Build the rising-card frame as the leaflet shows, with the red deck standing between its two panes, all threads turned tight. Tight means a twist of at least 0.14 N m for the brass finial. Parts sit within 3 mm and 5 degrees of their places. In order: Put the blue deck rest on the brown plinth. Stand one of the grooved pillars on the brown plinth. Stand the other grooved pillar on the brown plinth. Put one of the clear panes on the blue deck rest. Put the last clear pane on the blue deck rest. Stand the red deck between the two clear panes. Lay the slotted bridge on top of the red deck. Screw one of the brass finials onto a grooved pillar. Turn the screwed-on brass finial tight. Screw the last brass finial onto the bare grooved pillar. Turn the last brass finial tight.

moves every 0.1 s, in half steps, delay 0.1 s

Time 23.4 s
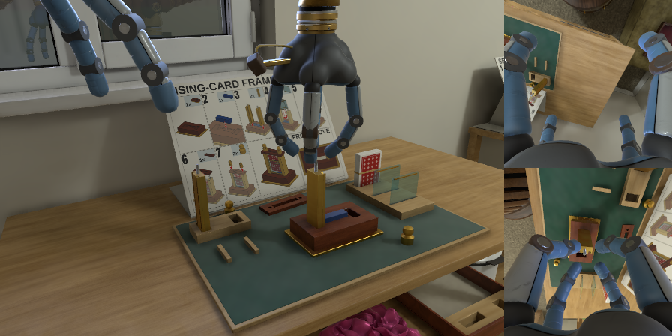C520 R521546400497600506514495599041t500469679i530500679m500530679r470500679e620439391 L452514335507600506496507400195t500610679i610500679m500390679r390500679e434457228

R452498500526418499500e442460568
R452498500527416495500
R454498501527416493500
R454498501529418489500
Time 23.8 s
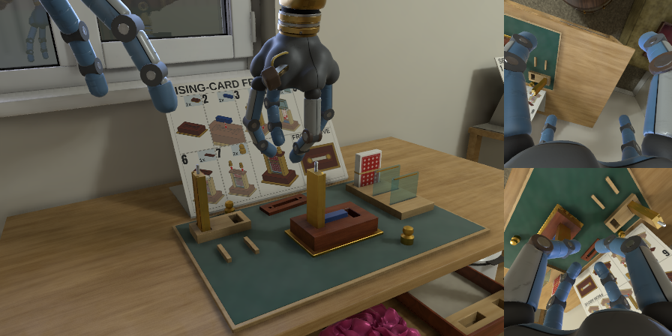C520 R510546401491597521454478586041t500469679i530500679m500530679r470500679e608430405 L451514335507600506496507400195t500610679i610500679m500390679r390500679e433457228

R456500501532420486500e403462553
R453500503532422484500e392460548
R453500503535422480500e389466536
R452498500537424476500e410490516
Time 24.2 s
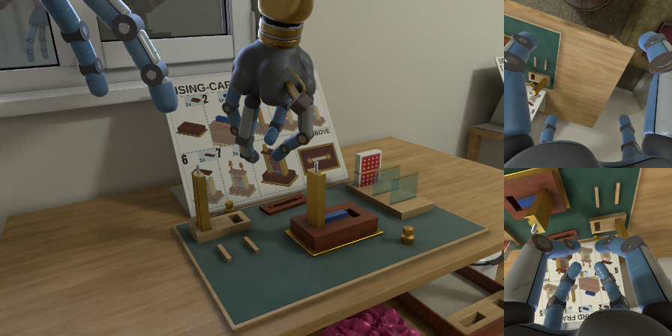C520 R500546403483592535412470536041t500469679i530500679m500530679r470500679e588422417 L452514335507600506496507400195t500610679i610500679m500390679r390500679e434457228

R452498500537426474500e438516495
R454500501540428470500e453528487
R456500501542430469500e451528484
R453500503542432467500e446526484
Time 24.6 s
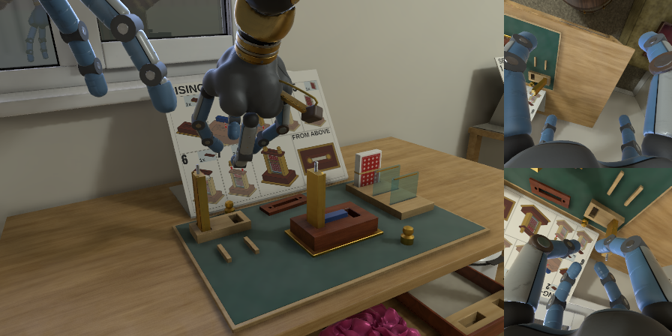C520 R488546405477584549404489474041t500469679i530500679m500530679r470500679e572423418 L451514335507600506496507400195t500610679i610500679m500390679r390500679e434457228

R453500503543434463500e442524481
R454504501543438461500e442526477
R458508501543444463500e449530474
R466524500536456470500e468542466
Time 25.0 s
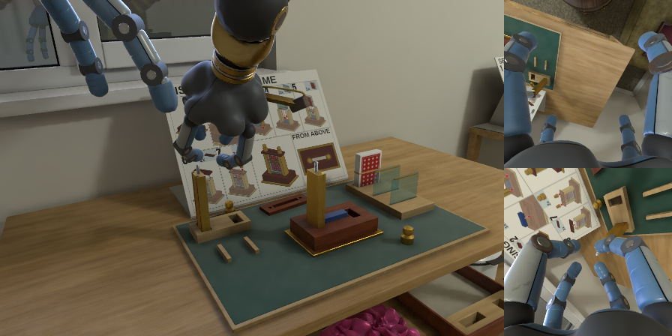C520 R478546406471574561432528433041t500469679i530500679m500530679r470500679e560427414 L452514335507600506496507400195t500610679i610500679m500390679r390500679e434457228

R480546500522472480500e482550460
R492564497511486489500e504560452
R498572496e508560451
R502566496
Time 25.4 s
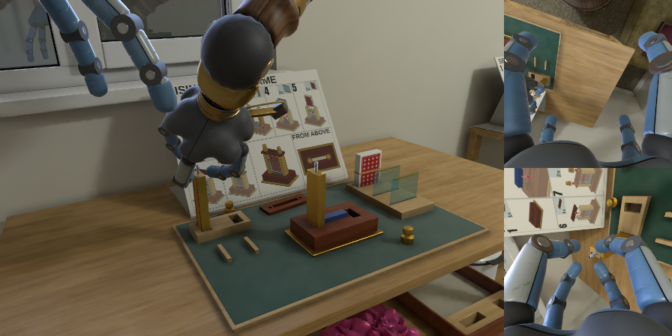C520 R472555407468567567456552427041t500469679i530500679m500530679r470500679e556438406 L451514335507600506496507400195t500610679i610500679m500390679r390500679e434457228

R504546498
R502526498
R502510496500500500500
hold
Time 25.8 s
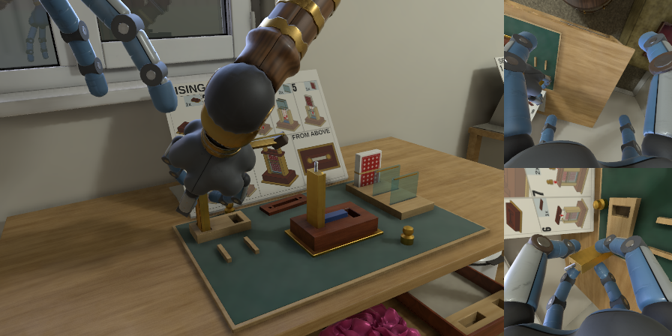C520 R472566407468567567456552427041t500469679i530500679m500530679r470500679e556445399 L451514335507600506496507400195t500610679i610500679m500390679r390500679e434457228

hold
hold
Rt500505500i495500500m500495500r506500500
hold
Rt500505500i495500500m500495500r506500500
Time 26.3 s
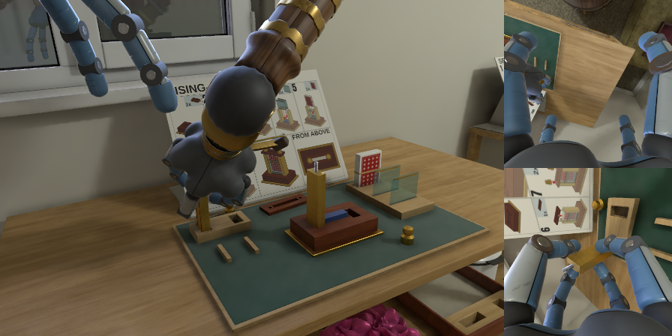C520 R472566407468567567456552427039t500471679i529500679m500529679r471500679e556445399 L452514335507600506496507400195t500610679i610500679m500390679r390500679e434457228

Rt500505500i495500500m500495500r506500500
Rt500505500i495500500m500495500r506500500
Rt500505500i494500500m500495500r503500500
Rt500502498i496501498m500497498r505499497
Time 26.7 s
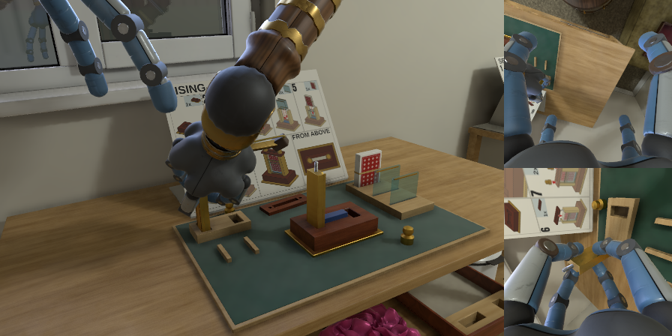C520 R472566407468567567456552427027t500477679i524499680m500523679r477501680e556445399 L451514335507600506496507400195t500610679i610500679m500390679r390500679e434457228

Rt500505497i493501496m501493496r509499495
Rt500508495i489501493m501488493r513499492
Ri489501494r513499493
R500492498r512498494
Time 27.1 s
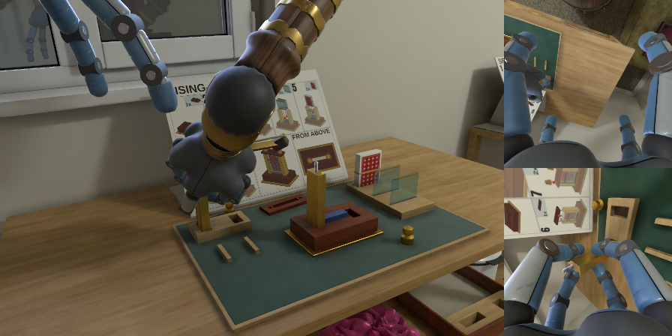C520 R472567407468567567456552427023t500478678i521499678m499521678r479501679e556445399 L451514335507600506496507400195t500610679i610500679m500390679r390500679e434457228

R500482498i491503495r511496495
R502464498r510495495
R502446498i491504495m503491495
R500432498
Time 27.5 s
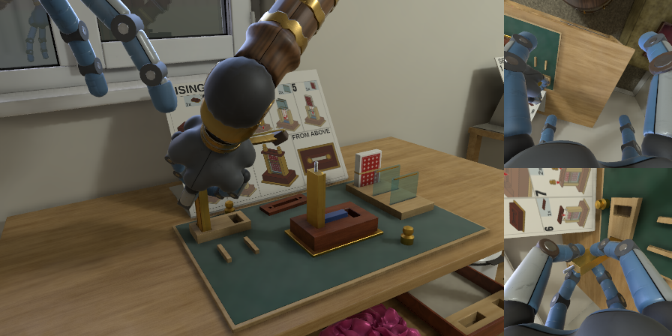C520 R472563407468567567456552427021t500479678i520498678m498520678r480503678e557443401 L451514335507600506496507400195t500610679i610500679m500390679r390500679e434457228

R500426498r511494495
R500424498
R500424500
R500422500i491505496m504491496r511493495
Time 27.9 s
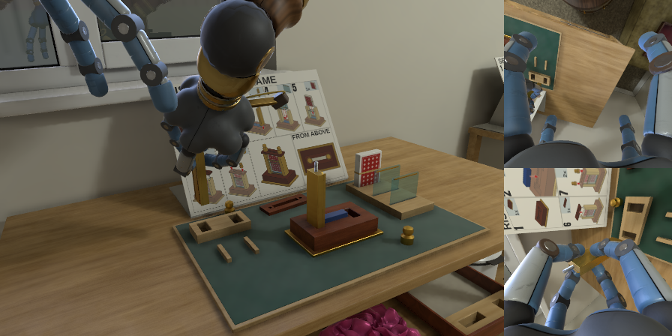C520 R473545406468567567456552427021t500479678i520498678m498520677r480502678e561433410 L452514335507600506496507400195t500610679i610500679m500390679r390500679e434457228

R500424498
R502428498
R508432499e507464525
R524446499i491506495m505491495r511492494
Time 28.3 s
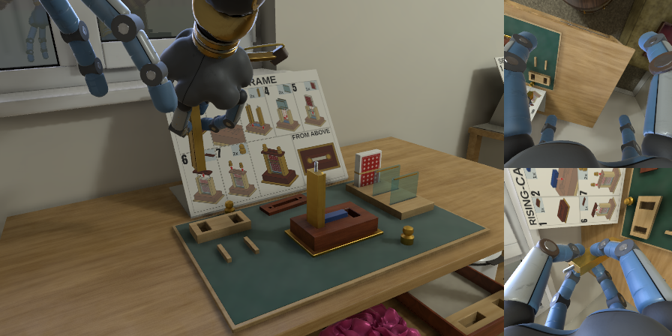C520 R473531407468567567456552427021t500479678i520498678m499520678r480502679e563427414 L452514335507600506496507400195t500610679i610500679m500390679r390500679e434457228

R546468499
R567488498
R581500499
R577506499
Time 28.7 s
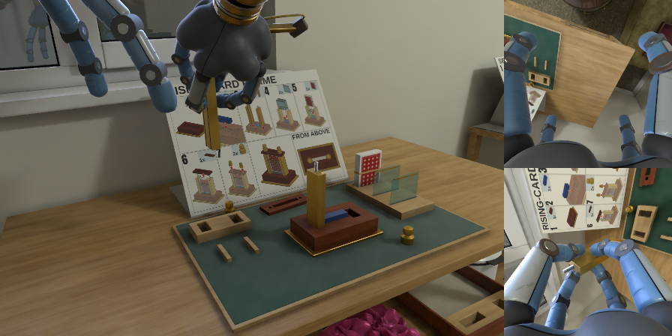C520 R482524407468567567456552427021t500479678i520499678m499520678r480502679e570421418 L451514335507600506496507400195t500610679i610500679m500390679r390500679e434457228

R559504499
R543502497e553510490
R539502496e590534468
R537502496i491507496m506491496e602544455
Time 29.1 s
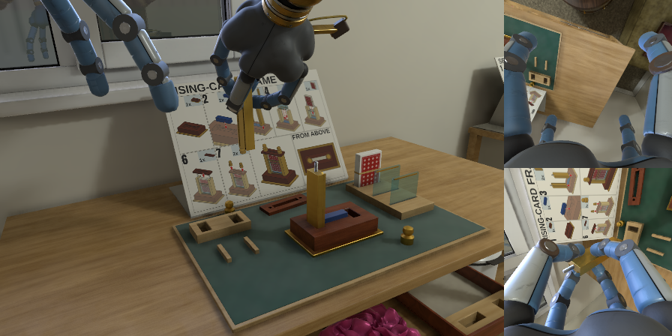C520 R497525407468567567456552427021t500479678i520499678m499520678r480502679e588423416 L451514335507600506496507400195t500610679i610500679m500390679r390500679e434457228

R523500497e564530469
Re519512488
hold
hold
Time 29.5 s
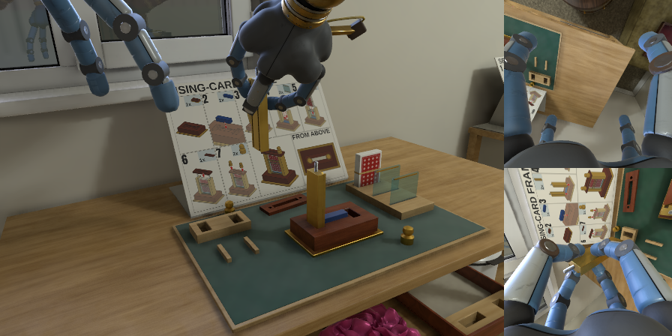C520 R501525407468567567456552427022t500479678i521499678m499520678r480502678e596427412 L452514335507600506496507400195t500610679i610500679m500390679r390500679e434457228

hold
hold
Ri491508495m507490495
R502496496 L502504496
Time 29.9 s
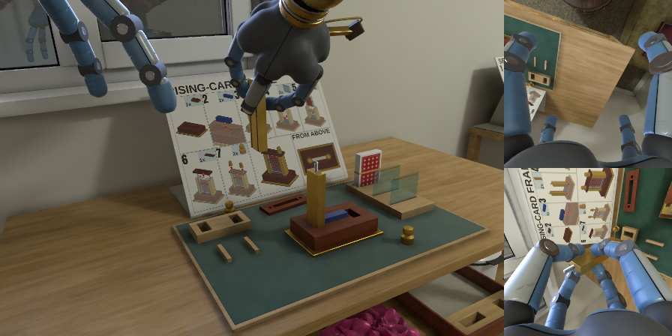C520 R500526407468567567456552427022t500479678i521499678m499520678r480502678e596427412 L451514335507600506496507400195t500610679i610500679m500390679r390500679e434457228

Re502504504 L500510496e500510502
Re501508506 L500514496e498518504
Re503512508 L500518498e498522504
R500494498e503512508 L498522498e498524504
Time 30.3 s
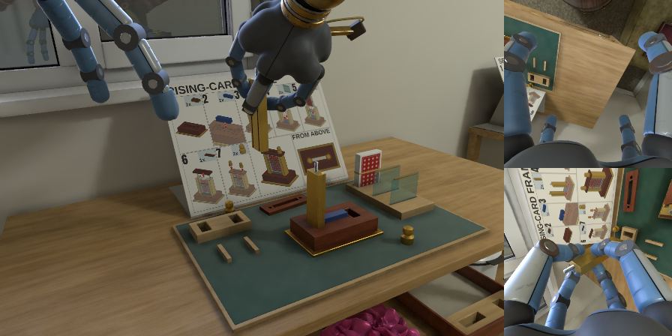C520 R501526407468567567456552427022t500479678i521499678m499520678r480502678e597428413 L452517335507600506496507400195t500610679i610500679m500390679r390500679e434459228

Re503514508 L500528496e498528502
Re503518508 L500530496e500532502
Re505520509 L500532496e500534502
Re505520509 L500536496e498536504
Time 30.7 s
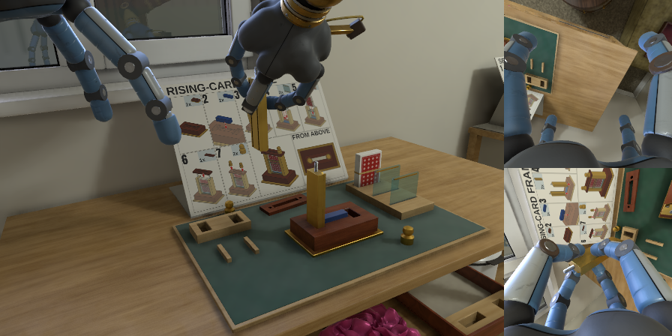C520 R500525407468567567456552427022t500479678i521499678m499520678r480502678e598431414 L451523335507600506496507400195t500610679i610500679m500390679r390500679e434465228

Re503522510 L500540498e498538504
Re503522510 L500542498e500540504
Re503522508 L500540496e500540502
Re503522508 L502540496e500540502
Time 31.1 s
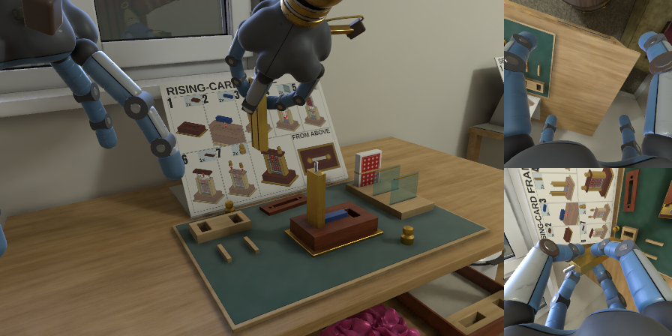C520 R500525407468567567456552427022t500479678i521499678m499520678r480502678e599435416 L451532335507600506496507400195t500610679i610500679m500390679r390500679e434474228

Re503522508 L502542496e500540502
Re503522508 L500542496e500540502
Re503524508 L500538498e500540502
Re503524508 L500536498e498540504
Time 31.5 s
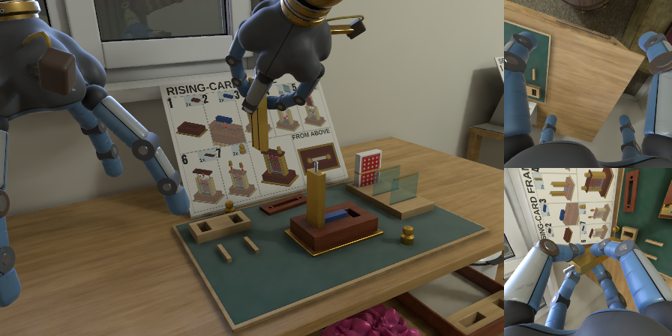C520 R501525407468567567456552427022t500479678i521499678m499520678r480502678e600440418 L452541335507600506496507400195t500610679i610500679m500390679r390500679e434483228

Re501524508 L500534498e498540504
Re501522506 L500530496e498536504
Re501518506 L500526496e498530504
R500500496e500514504 L500524496e498524504
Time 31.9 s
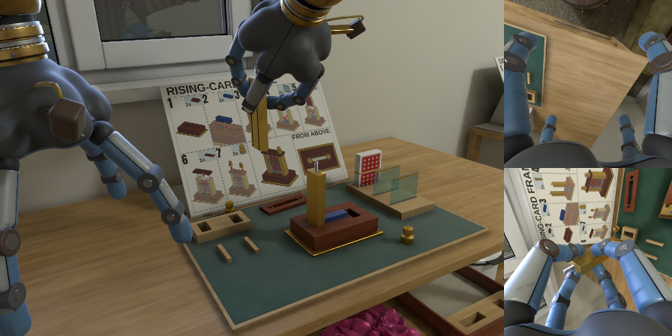C520 R500525407468567567456552427022t500479678i521499678m499520678r480502678e601445419 L452549335507600506496507400195t500610679i610500679m500390679r390500679e434492228

Re500512504 L500520498e500518504
Re500510502 L500514498e500514504
L500510498e500510502
hold
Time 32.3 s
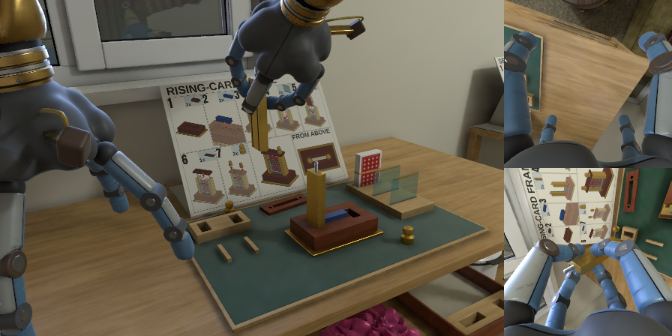C520 R500525407468567567456552427022t500479678i521499678m499520678r480502678e602448420 L451554335507600506496507400195t500610679i610500679m500390679r390500679e434496228

hold
R537502496
R575506497
R591506498
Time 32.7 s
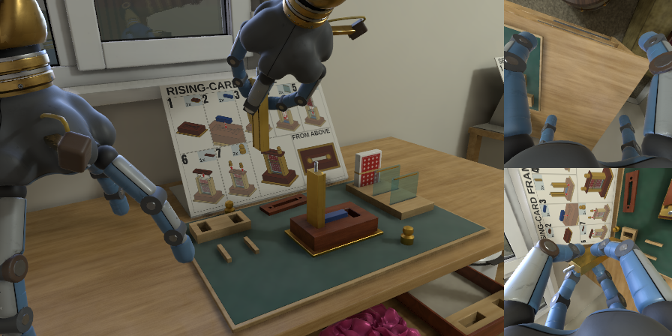C520 R503526407468567567456552427022t500479678i521499678m499520678r480502678e604447420 L451554335507600506496507400195t500610679i610500679m500390679r390500679e434497228

R587506498e579462481 L502498496
R564506499e585496459
R538504498e594532436
R529502497e596548418
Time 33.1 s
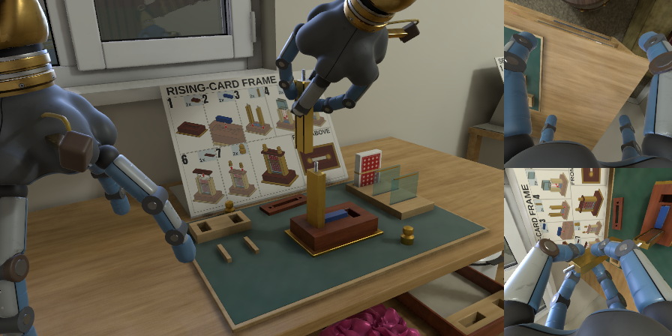C520 R521527407468567567456552427022t500479678i521499678m499520678r480502678e623441414 L452554335507600506496507400195t500610679i610500679m500390679r390500679e434497228

R527500495e600554401
R527500497e593552394
R526498499e573540404
R518496500e544522437
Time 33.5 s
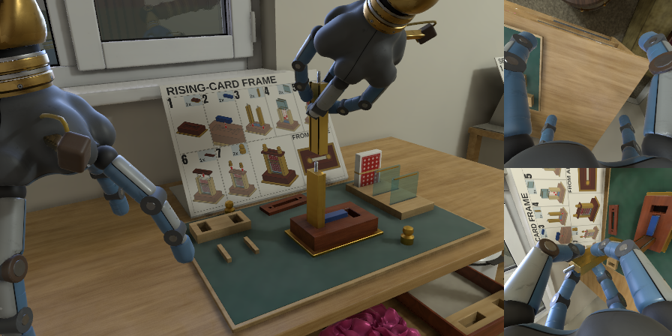C520 R527528407468567567456552427022t500479678i521499678m499520678r480502678e643452394 L451554335507600506496507400195t500610679i610500679m500390679r390500679e434497228

Re517508476
hold
hold
hold
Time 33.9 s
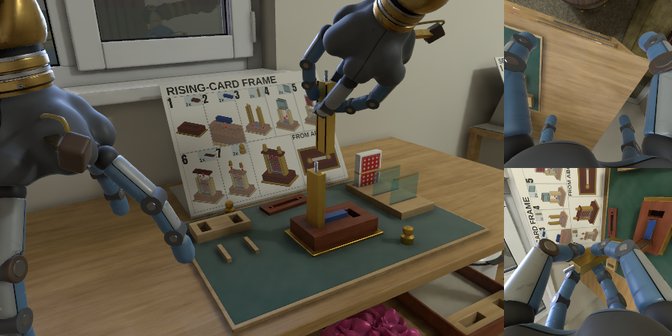C520 R529528408468567567456552427022t500479678i521499678m499520678r480502678e649455385 L451554335507600506496507400195t500610679i610500679m500390679r390500679e434497228

hold
hold
R500498496
hold
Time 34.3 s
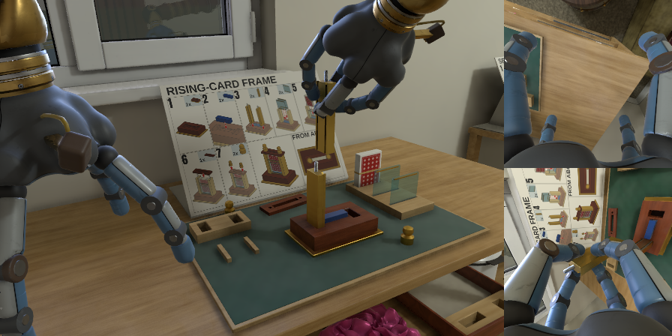C520 R529528408468567567456552427022t500479678i521499678m499520678r480502678e649455385 L452554335507600506496507400195t500610679i610500679m500390679r390500679e434497228

hold
hold
R498498498
R494498497500498500500 L498498496 B499501498
R490498499 L495498493500498500500 B499501496
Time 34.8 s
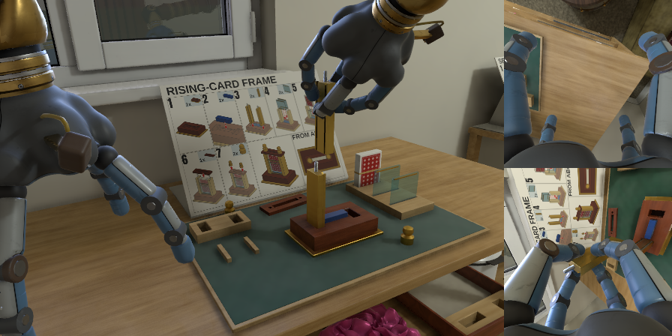C520 R529528408468567567456552427022t500479678i521499678m499520678r480502678e649455385 L452554335507600506496507400195t500610679i610500679m500390679r390500679e434497228

R486496498500498500500 L491500493500496500500 B498502494
R482496500500496500500 L489500493500496500500 B497502492
R478498501500496500500 L487498490500496500500 B496503489
R473498503500494500500 L485498488500496500500 B496503487
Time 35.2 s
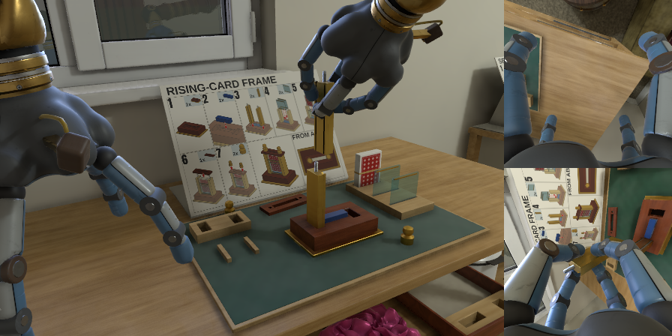C520 R529528408468567567456552427022t500479678i521499678m499520678r480502678e649456384 L451554335507600506496506400195t500610679i610500679m500390679r390500679e433497228

R469498505500494500500 L483500488500494500500 B496504486
R465496506502494500500 L481500488500494500500 B495504484
R459496505502492500500e472514519 L477498487502492500500 B494505482
R457496505500492500500 L476498485502492500500 B494505481
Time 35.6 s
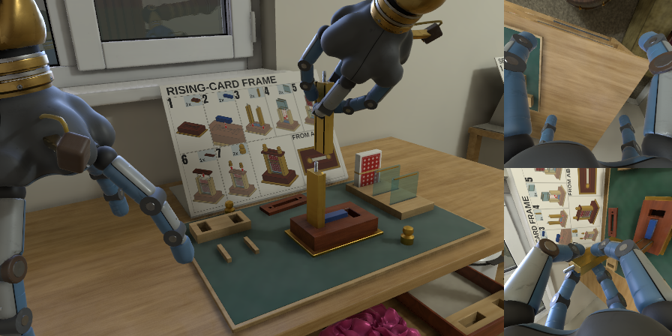C520 R529528408468567567457553427022t500479678i521499678m499520678r480502678e650458383 L451555335508600506496506400195t500610679i610500679m500390679r390500679e433497228

R457496505500492502500 L476498483500492500500 B493506480
R453498507500492502500t499506497m507490494 L474498485500492500500 B493506479
R451498506500490500500 L474498485500492500500 B493506478
R449498506500490500500 L472500483500490500500 B493506477
